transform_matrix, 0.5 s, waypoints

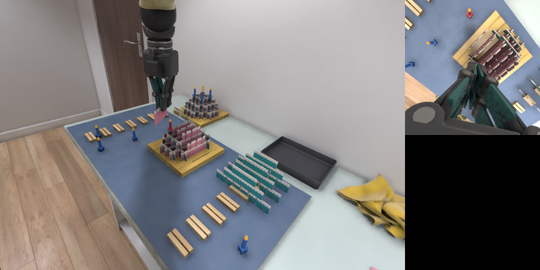R 742 -53 989, 4 0 -100, -7 -100 -1, 1. Camera 232 -288 1229, 83 18 -53, 25 -97 6
matrix: 0.997 -0.070 0.036 0.742 -0.070 -0.998 0.003 -0.053 0.035 -0.005 -0.999 0.989; gripper: 0.001

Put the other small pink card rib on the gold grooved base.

matrix: 0.903 -0.428 0.043 0.744 -0.427 -0.904 -0.022 -0.159 0.048 0.001 -0.999 0.976; gripper: 0.000
